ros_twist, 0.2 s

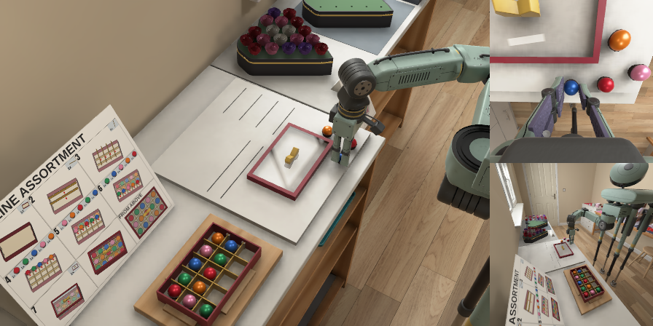R 539 -124 49, 0 0 -100, -1 -100 0, 26. Base. Camera 221 900 1183, 34 -57 -75, -86 -51 0

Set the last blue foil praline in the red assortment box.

twist: {linear: {x: 0.004, y: 0.014, z: 0.090}, angular: {x: 0.00, y: 0.00, z: 0.00}}
gripper: {position: 0.023}
cmd_vel: {linear: {x: 0.000, y: 0.000}, angular: {z: 0.00}}
